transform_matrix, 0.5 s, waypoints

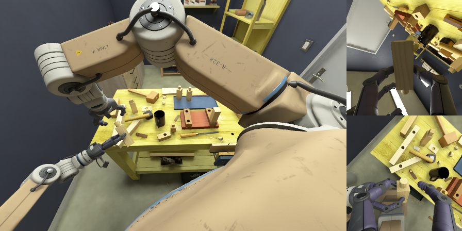R 501 -60 1185, 37 -11 -92, -3 -99 11, 60, tips 0 -39 146, 0 38 147. L 464 -56 1100, 6 -100 0, 77 4 -64, 31, tips 0 23 145, 0 -25 146. Base. Head -40 48. Camera 78 -48 1575, 51 -43 -74, -64 -77 0
right matrix: 0.929 -0.026 0.370 0.501 0.016 -0.994 -0.111 -0.060 0.370 0.109 -0.922 1.185; gripper: 0.060; thumb: 0.000 -0.039 0.146; index: 0.000 0.038 0.147
left matrix: -0.641 0.766 0.057 0.464 -0.038 0.043 -0.998 -0.056 -0.767 -0.642 0.002 1.100; gripper: 0.031; thumb: 0.000 0.023 0.145; index: 0.000 -0.025 0.146
base: 0.000 0.000 0.000
head: -0.697 0.836

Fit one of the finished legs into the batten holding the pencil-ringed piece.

right matrix: 0.894 0.303 0.330 0.463 0.286 -0.953 0.101 -0.067 0.345 0.004 -0.939 1.197
left matrix: -0.989 0.033 0.141 0.463 -0.141 -0.001 -0.990 -0.059 -0.033 -0.999 0.005 1.100; gripper: 0.016; thumb: 0.000 -0.003 0.134; index: 0.000 0.013 0.128
head: -0.696 0.836
